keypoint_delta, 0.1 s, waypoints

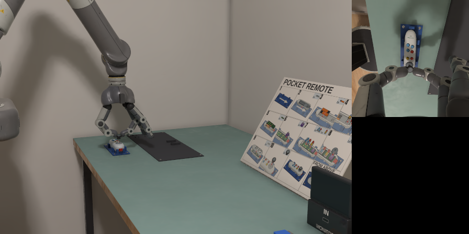R -198 345 1470, 1 100 0, 93 -1 38, 9, tips 0 -18 158, 30 103 173, 0 15 161, -30 103 172. Camera 404, 0 19 98, 100 1 0

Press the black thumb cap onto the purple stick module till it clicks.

R499501499509500502491500494t500509495i500492504m500485492r500492504
